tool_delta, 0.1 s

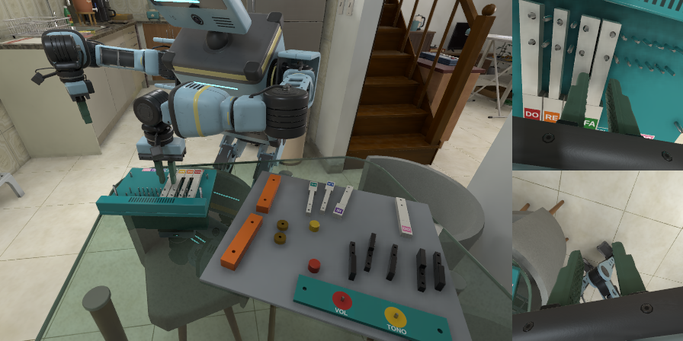R -547 343 815, 0 100 1, -61 0 79, 32. L -238 432 604, -1 100 1, -100 -1 1, 20. Base. Camera 479, 1 55 83, 100 -2 0

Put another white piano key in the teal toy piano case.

R500500500 L501485478500500501500 B500500500
